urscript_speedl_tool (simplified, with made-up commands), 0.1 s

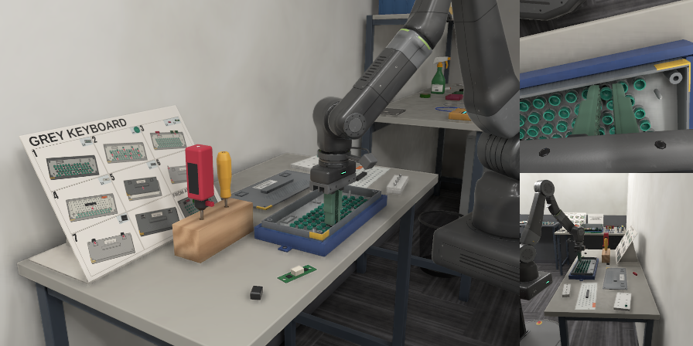R 151 399 995, 0 100 0, -66 0 -75, 12. Base. Camera 448, -1 28 96, 100 2 0

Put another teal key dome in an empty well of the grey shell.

speedl(in_tool([0.002, -0.002, 0.018, 0.00, 0.00, 0.00]), a=5)
rq_move(232)
set_base([0.000, 0.000, 0.00])
